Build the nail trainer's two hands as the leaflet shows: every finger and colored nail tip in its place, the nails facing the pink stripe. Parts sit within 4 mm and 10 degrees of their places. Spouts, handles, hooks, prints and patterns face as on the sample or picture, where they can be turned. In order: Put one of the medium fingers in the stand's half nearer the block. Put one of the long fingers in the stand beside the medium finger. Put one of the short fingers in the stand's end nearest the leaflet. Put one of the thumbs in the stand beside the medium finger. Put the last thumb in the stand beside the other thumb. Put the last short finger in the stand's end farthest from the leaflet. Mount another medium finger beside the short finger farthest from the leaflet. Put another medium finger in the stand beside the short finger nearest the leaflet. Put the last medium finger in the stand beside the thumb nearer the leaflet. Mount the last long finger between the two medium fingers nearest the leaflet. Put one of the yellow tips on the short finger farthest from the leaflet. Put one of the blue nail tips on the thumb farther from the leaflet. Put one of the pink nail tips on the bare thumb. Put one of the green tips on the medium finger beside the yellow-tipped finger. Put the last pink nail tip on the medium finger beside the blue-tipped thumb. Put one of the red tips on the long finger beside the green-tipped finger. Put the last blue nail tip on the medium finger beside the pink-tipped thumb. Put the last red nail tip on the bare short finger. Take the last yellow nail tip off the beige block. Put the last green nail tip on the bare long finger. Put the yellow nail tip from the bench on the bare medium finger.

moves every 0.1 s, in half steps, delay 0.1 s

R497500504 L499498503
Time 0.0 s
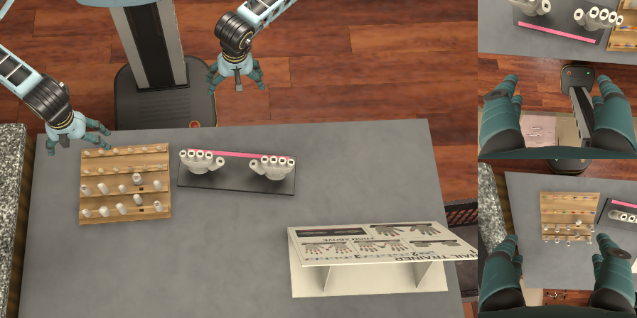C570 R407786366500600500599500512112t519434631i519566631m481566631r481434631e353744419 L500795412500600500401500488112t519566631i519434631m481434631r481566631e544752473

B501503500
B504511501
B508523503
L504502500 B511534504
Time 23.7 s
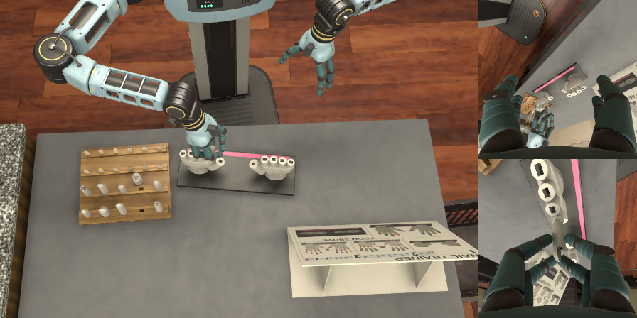C570 R486818374532593482538505592019t518484630i519520631m481510628r481491628e396763410 L545793418481596482571500430112t519566631i519434631m481434631r481566631e615757473

Ri500501500m500508503r500490503
Rm500506502
hold
R498498501r500498500
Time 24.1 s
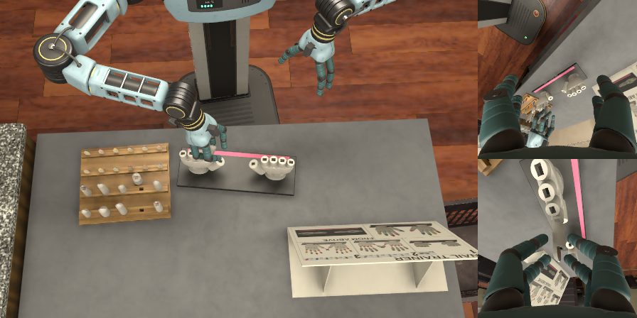C570 R486818374532593482538505592026t518479631i519522631m481520631r481480631e396763410 L545793418481596482571500430112t519566631i519434631m481434631r481566631e615757473

R502488504502490499500
R505478504504480500500
R507474505504470500500
R505474504504464500500
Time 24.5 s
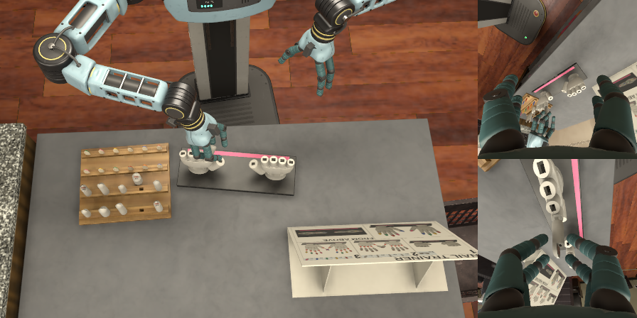C570 R487816374534593486530503595026t518479631i519522631m481521631r481479631e397763409 L545793418481596482571500430112t519566631i519434631m481434631r481566631e615757473

R505476504504462500500
R502480504506464499500t500506500i500494500m500494500r500506500
R502486499504474500500i500489500r500510500
R500494496t500506500i500495500r500505500
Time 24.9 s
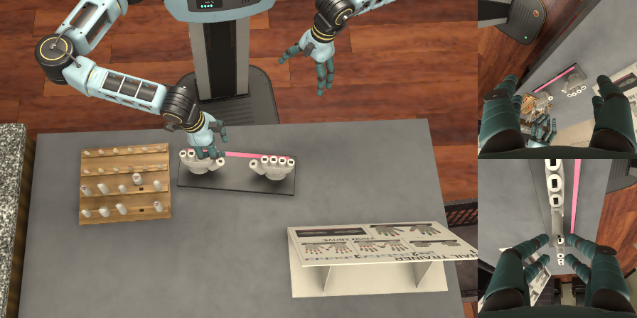C570 R488813375536593496511500599018t518483631i519517631m481517631r481483631e398763409 L545793418481596482571500430112t519566631i519434631m481434631r481566631e615757473

R499498494t500506500i500494500m500494500r500505500
R499500498500498500500t500504498i500495498m500494498r500504498
Rt500510496i500485494m500485494r500515494
Rt500503499i500495499m500496499r500504499
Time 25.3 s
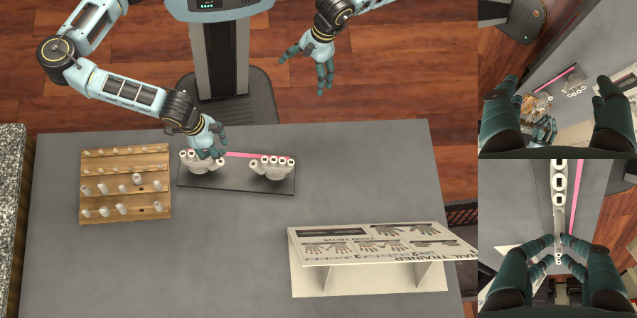C570 R488813374535593498508500600004t518490630i519510630m481509630r481490629e399763408 L545793418481596482571500430112t519566631i519434631m481434631r481566631e615757473

R498498501t500507498i500489496m500491496r500509497
R498500501t500510496i500485493m500488494r500511495
R498504501t500509496i500487493m500490495r500510495
R498510501t500506498i500489495m500493497r500507497
R499516503t500504499i500492497m500495499r500504499
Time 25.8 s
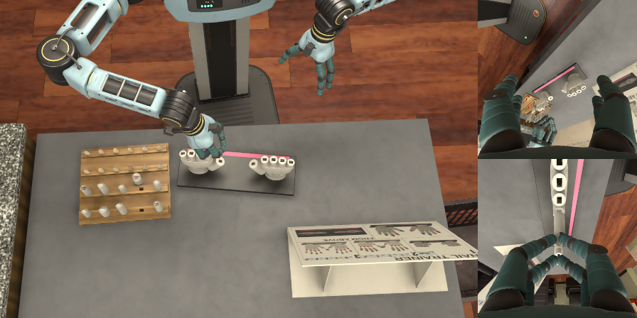C570 R488813374536593497508500600001t518492629i519509630m481506628r481494628e399763408 L545793418481596482571500430112t519566631i519434631m481434631r481566631e615757473

R499522503t500503499i500493497m500496499r500503499 L498500501
Ri500494498m500497499r500502499
R498522501t500503499i500496499m500499499r500501499
Rt501503500i500497500
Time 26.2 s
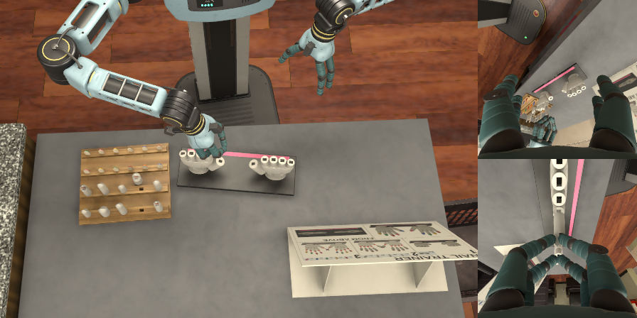C570 R488813374535593497508500600001t518491630i519508629m481506629r481493629e399763408 L545793419481596481571500430112t519566631i519434631m481434631r481566631e615757473

Ri500496499m500498499r500502499
Rt500505499i500494499m500496499r500504499
Ri500495499
Rt500505498i500497500m500497499r500503499
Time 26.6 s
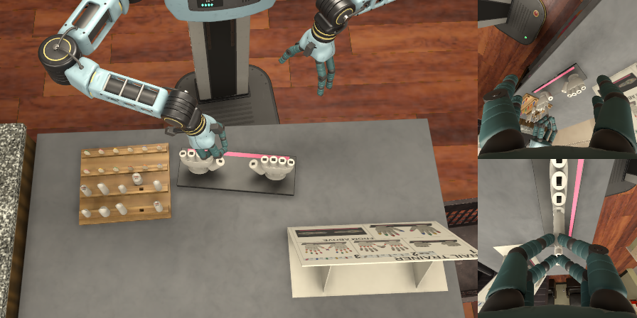C570 R488813374535594497508500600002t519489631i519507628m481506629r481493629e400763408 L545793418481596481571500430112t519566631i519434631m481434631r481566631e615757472

R494518501i500498500m500499499r500501499
Rt500504499i500499501m500500499r500499500
Rt500503499i500500501m500501500
R494516501t500504499i500498501m500499500r500501500
R489514501t500505498i500497500m500497499r500503499
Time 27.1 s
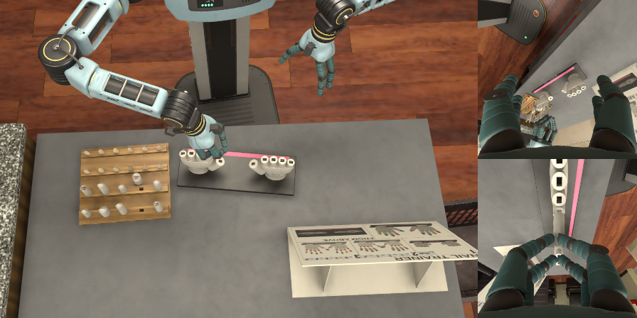C570 R488814374535594497508500600002t519488631i519507628m481507629r481492629e399763408 L545793418481596481571500430112t519566631i519434631m481434631r481566631e615757472

R488514502t500506498
R486514503
R488516502
R489518501m500498499
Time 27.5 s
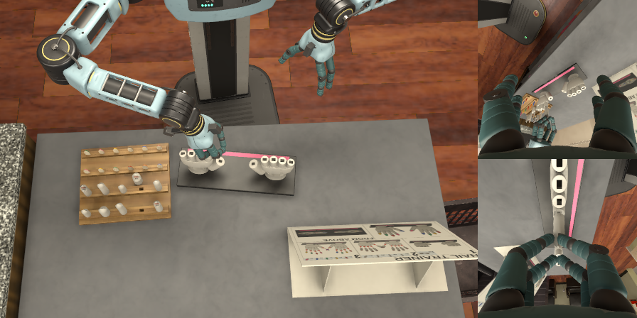C570 R487813374535594497508500600002t519489631i519507628m481507629r481493629e398763409 L545793418481596481571500430112t519566631i519434631m481434631r481566631e615757472

R492520502
R494522501t500505498i500498501r500502499
hold
hold
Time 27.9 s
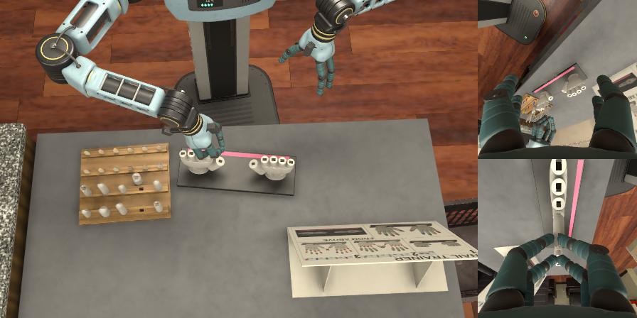C570 R487814374535594497508500600002t519488631i519507627m481507629r481493629e398764409 L545793419481596481571500430112t519566631i519434631m481434631r481566631e615757472

Rt500507498i500497501m500497499r500503499
Rt500508497i500495500m500495498r500505498
hold
hold
R497520499499510498500
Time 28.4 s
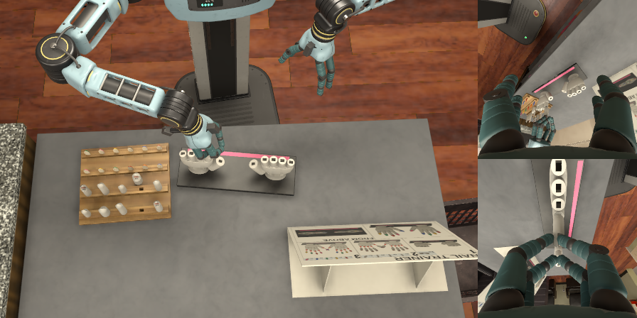C570 R486814374535594497508500600002t519488631i519507627m481506629r481493629e398764409 L545793419481596481571500430112t519566631i519434631m481434631r481566631e615757472

R497522499497518499500m500496498r500504498e491500505
R497524499e493498504
R496524500499510498500
R496526500
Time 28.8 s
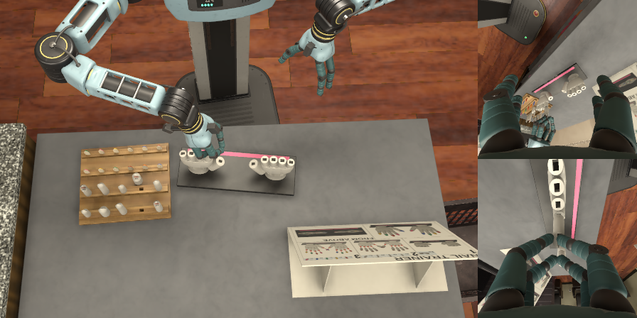C570 R487814374535594493516502599001t519488631i519506627m481506629r481493629e397762409 L545793419481596481571500430112t519566631i519434631m481434631r481566631e615757472

R496528500
R496528500t500509497i500495500m500494498r500506498
Rm500494497r500506497
hold
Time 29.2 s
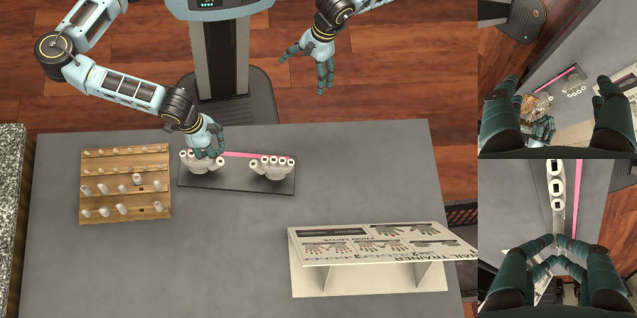C570 R487815374535593493516502599001t519488631i519505626m481506629r481494629e397763409 L545793419481596481571500430112t519566631i519434631m481434631r481566631e615757472

R496524500
Rr500505498
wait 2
R498512501t500505499i500498500m500497499r500503499
R499502503t500501500i500501500m500501500r500501500
R499500503t500498500i500502500m500502500r500498500
Rt500497500i500504501m500503500r500497500
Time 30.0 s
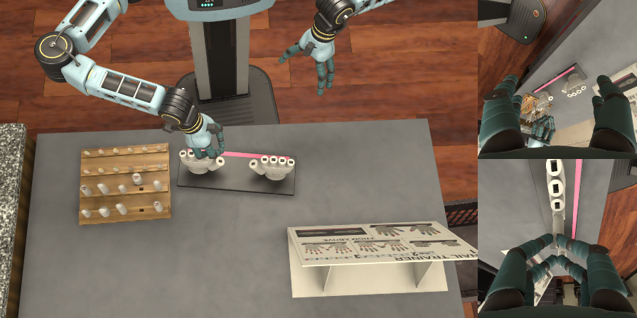C570 R486815374535594493516501599003t519487632i519506626m481507629r481493629e397763409 L545793418481596482571500430112t519566631i519434631m481434631r481566631e615757472

R501496502502492499500i500503501
R504494503502484499500
R505494502504478498500
R506494499504476498500i500502501m500503500r500498500
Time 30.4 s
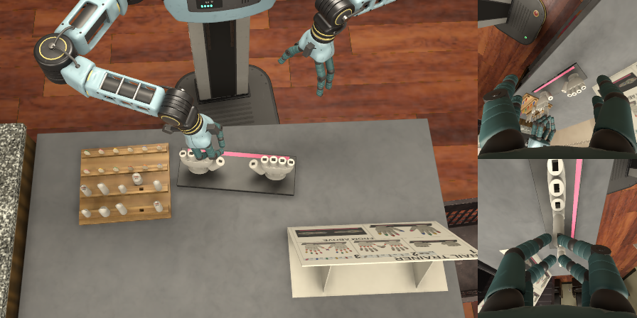C570 R487814374535593496511500599008t519484632i519508627m481509629r481490629e398763409 L545793418481596481571500430112t519566631i519434631m481434631r481566631e615757473

Ri500501501r500498500
Rr500498500
R501498502500496500500
Rt500506499i500507503m500500502r500501502
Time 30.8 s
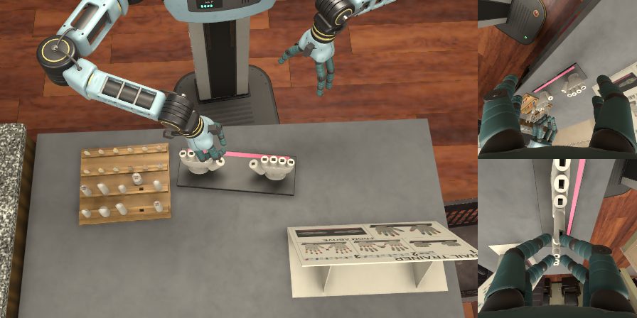C570 R488814374536593500503499600010t519484632i519510628m481512629r481488629e399763408 L545793418481596482571500430112t519566631i519434631m481434631r481566631e615757473

hold
Rt500506500m500499502
Rt500505500m500497501r500504500
Rt500505500m500495500r500505500
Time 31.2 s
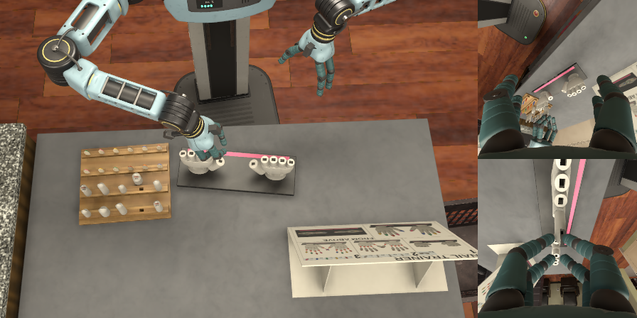C570 R488813374536593501502499600010t519490631i519516631m481511631r481489631e399763408 L545793418481596482571500430112t519566631i519434631m481434631r481566631e615757473

Rt499500500m500495500r500505500
Rt500498500m500495500r500504500
Rt500507497i500490497m500490496r500509496
Rt500518491i500475489m500476486r500523486
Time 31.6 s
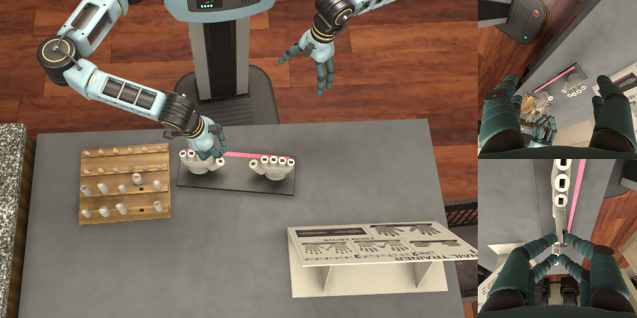C570 R488813374536593500502499600010t519491631i519517631m481507632r481493631e399763408 L545793418481596482571500430112t519566631i519434631m481434631r481566631e615757473

Rt500527484i500463477m500465472r500535472
Rt500526482i500462473m500463468r500537468
hold
R497500504500502500500t500525483
R499502503498514501500m500464469
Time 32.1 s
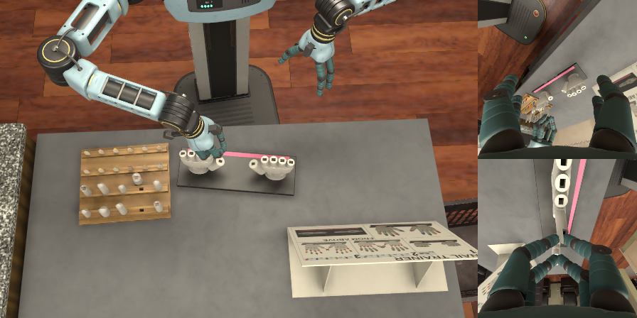C570 R488814374536593500502499600001t519496629i519513630m481505630r481496630e399763408 L545793418481596482571500430112t519566631i519434631m481434631r481566631e615757473

R499508503496524500500i500462472
R501514502496522500500
R499520503
R499526503
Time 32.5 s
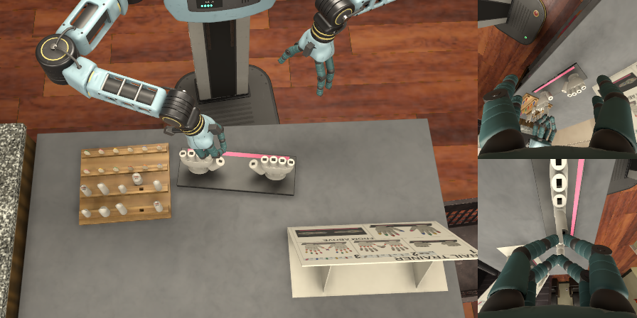C570 R488814374536593494513501599001t518496629i519513630m481505630r481496630e398763408 L545793418481596481571500430112t519566631i519434631m481434631r481566631e615756473

R498532501
R496534502
hold
hold
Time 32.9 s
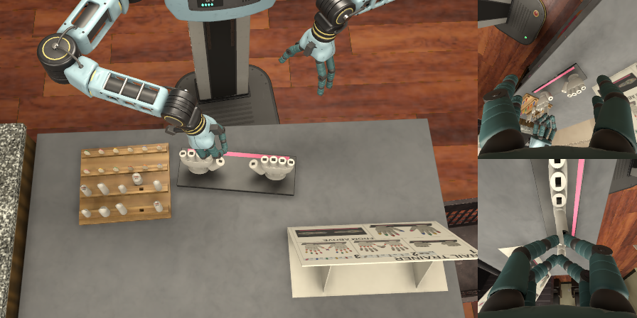C570 R488815374535593494513502599001t518497629i519513630m481505630r481496630e399763408 L545793419481596481571500430112t519566631i519434631m481434631r481566631e615757473

hold
hold
R493524499502500499500
R491526496
R490528494
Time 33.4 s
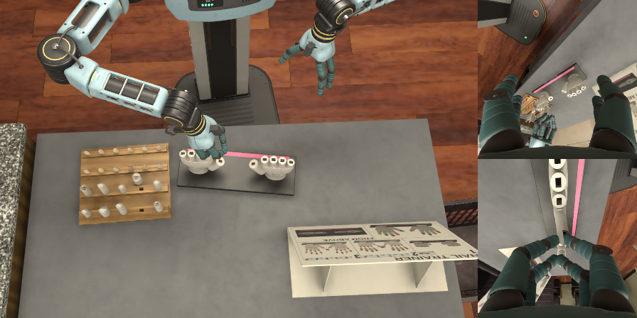C570 R488815373535593494514501599000t518497629i519513629m481505630r481496630e399763408 L545793419481596481571500430112t519566631i519434631m481434631r481566631e615757472

R490528494i500462474
hold
R493528499
hold
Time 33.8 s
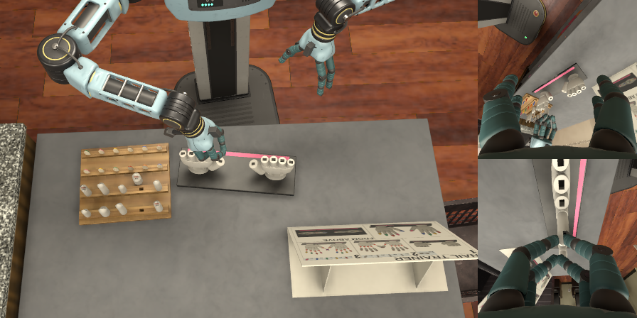C570 R488815373535593494514501599000t518497629i519513629m481505630r481496630e399763408 L545793419481596481571500430112t519566631i519434631m481434631r481566631e615757472

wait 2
R496514502t501513493i500479490m500479487r500521487
R499504503t500501500i500500501m500501500r500501500
R500500504t500498500i500502500m500502500r500498500
R498500505t500496500i500504500m500504500r500496500
R500500509t500491501i500508501m500509500r500490500
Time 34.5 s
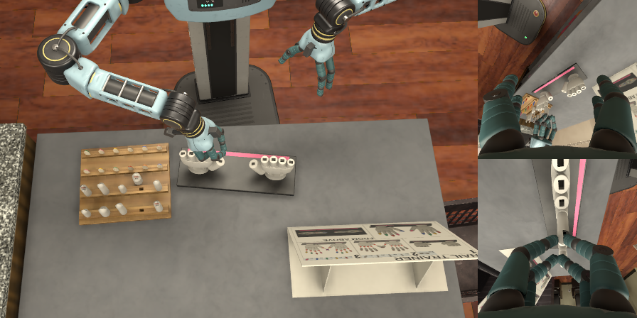C570 R488815373535594495514501599004t517494629i519515629m481508631r481493631e399763408 L545793418481596482571500430112t519566631i519434631m481434631r481566631e615757472

R501494511t501488501i500511501r500490500
R503478510t501491501i500513502m500507500
R499460503i500505501m500504500
R484452491t500499501i500497501
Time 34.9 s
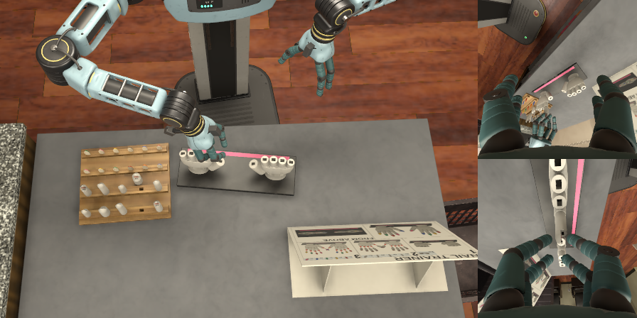C570 R488814374535593494514501599026t518483630i519525630m481516631r481484631e398762408 L545793418481596482571500430112t519566631i519434631m481434631r481566631e615757473

R459456475499498498500t500500501i500492501
R421474456497494495500
R387492439493490492500t500502500m500498500r500501500
R362514432492486490500t500501500i500498499m500499500
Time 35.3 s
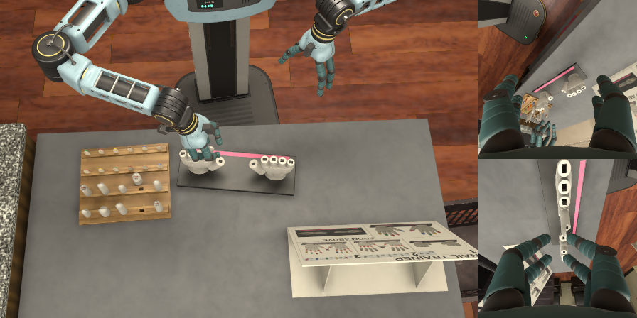C570 R481807369537593494512501599020t518483631i519519631m481517631r481483631e393762412 L545793418481596482571501430112t519566631i519434631m481434631r481566631e615757473

R353526428490486490500t500505498i500493497m500493498r500507498e434518554
R351538429490486490500t500501500i500499499m500500501r500499500
R353544428490486490500t500504498i500493498m500494498r500505498
R354550429490486490500t500507498i500489497m500490496r500509497
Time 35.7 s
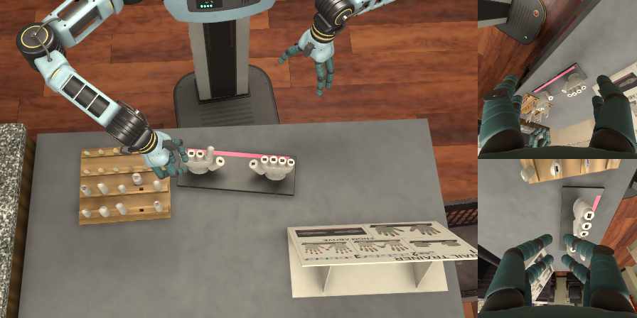C570 R458811358543590493504506600013t518486630i519515630m481514630r481486630e383765420 L545793418481596482571500430112t519566631i519434631m481434631r481566631e615757473

R358556432488486491500t500499500i500500501m500502500r500499501
R371558439488488491500t500496502m500505502
R387558448489490492500t500495502
R414550460
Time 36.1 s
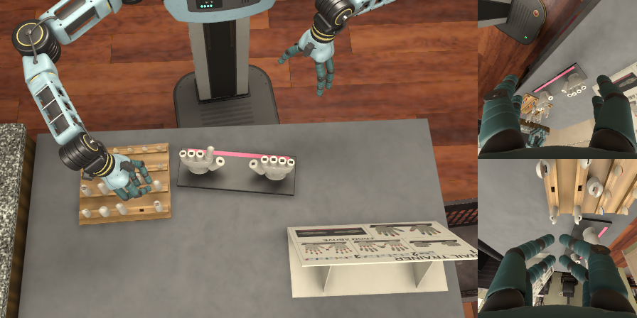C570 R435820347549587492497511599011t518486630i519513630m481513630r481487630e381770423 L545793418481596481571500430112t519566631i519434631m481434631r481566631e615757473

R442542473
R466530484498498501500
R485520493
hold
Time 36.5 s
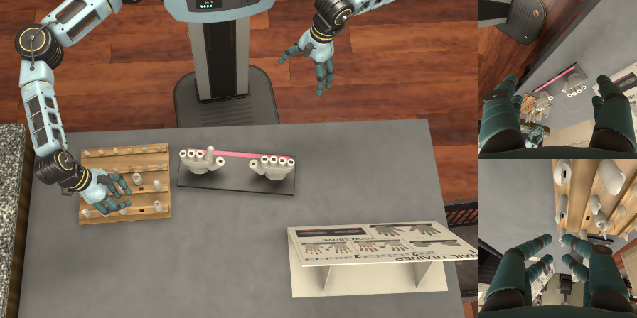C570 R425827342551586491495513599013t518485631i519515631m481515631r481485631e382772422 L545793418481596482571500430112t519566631i519434631m481434631r481566631e615757473

hold
hold
R501500502
hold
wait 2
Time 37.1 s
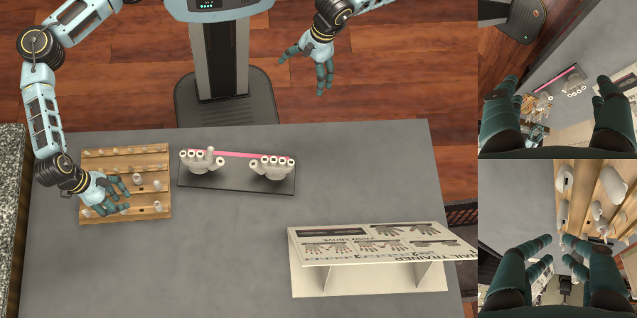C570 R425828341551586491495513599014t518485631i519515631m481515631r481485631e382772421 L545793418481596482571500430112t519566631i519434631m481434631r481566631e615757473

R499512503499498498500
R499526503497494499500
R499532503
R501530502t500505500i500496500m500495500r500504500
R501520502
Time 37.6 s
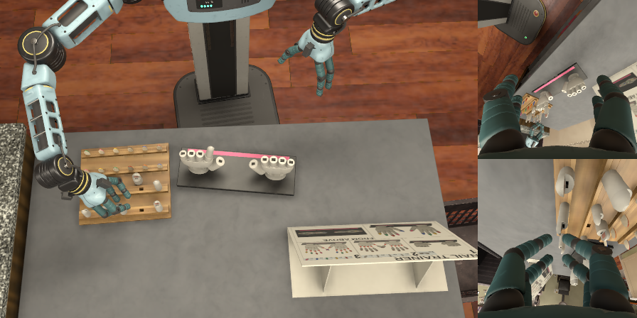C570 R425832341551585491492514599013t518485631i519515631m481515631r481485631e383774421 L545793418481596482571500430112t519566631i519434631m481434631r481566631e615757473

Rm500495500r500504500
R502504504t500505500i500496500m500495500r500504500
Rt500505500i500496500m500495500r500504500
Rt500499500i500501500m500495500r500504500
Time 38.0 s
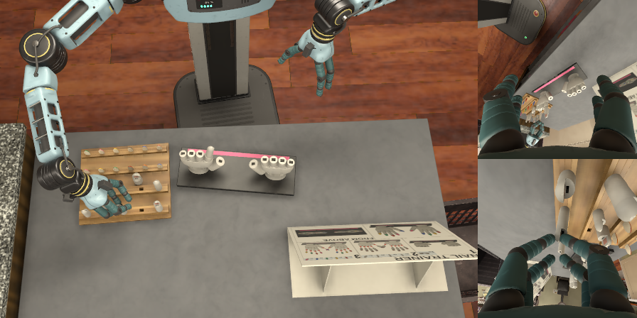C570 R425834341551586491492515599004t518491631i519511631m481509631r481490631e383774421 L545793418481596482571500430112t519566631i519434631m481434631r481566631e615757473

Rt500499500m500495500r500504500
Rm500497500r500504501
R501498502t500513494i500483492m500484491r500515492
R501488502t500523488i500468481m500470479r500529480
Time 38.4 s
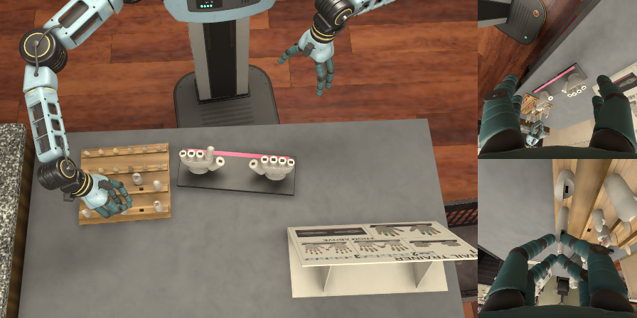C570 R425834342551586491492515599006t518490631i519512631m481506632r481493632e383774421 L545793418481596482571500430112t519566631i519434631m481434631r481566631e615757473

R499478503t500529481i500459469m500461466r500538467
R499460503t500527482m500463468r500536469
R499448503i500461470
R501442502
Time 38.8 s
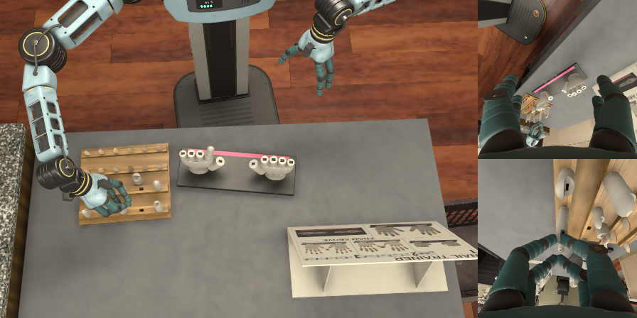C570 R425830342551586491492515599000t518493630i519509630m481504630r481495630e382773421 L545793418481596482571500430112t519566631i519434631m481434631r481566631e615757473

R501446502
R501460502
hold
hold
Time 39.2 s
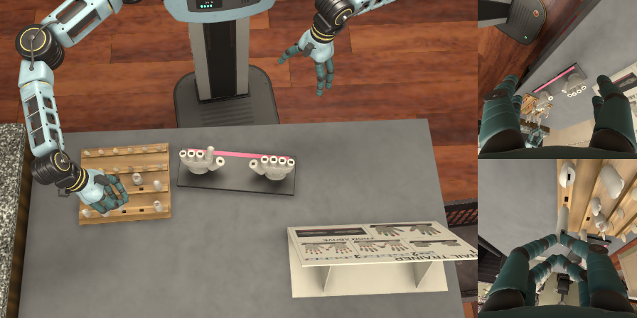C570 R425823342551586491492515599000t518493630i519509630m481504630r481495630e382771422 L545793418481596482571500430112t519566631i519434631m481434631r481566631e615757473

hold
hold
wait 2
R512484509
R527468520501502502500
